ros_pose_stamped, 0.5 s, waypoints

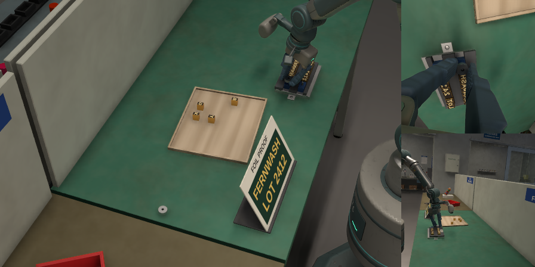R 346 -379 47, 17 -15 -98, 72 -66 22, 22. Base. Camera 547 1064 1225, 3 -71 -70, -100 -2 -3
pose: {position: {x: 0.3458, y: -0.3793, z: 0.0474}, orientation: {x: 0.909, y: 0.401, z: 0.047, w: 0.101}}
gripper: {position: 0.0224}
base: {forward: 0.0000, left: 0.0000, turn_left: 0.000}

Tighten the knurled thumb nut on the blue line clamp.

pose: {position: {x: 0.3374, y: -0.3833, z: 0.0459}, orientation: {x: 0.993, y: -0.043, z: -0.009, w: 0.109}}
gripper: {position: 0.0126}
base: {forward: -0.0001, left: 0.0000, turn_left: 0.000}
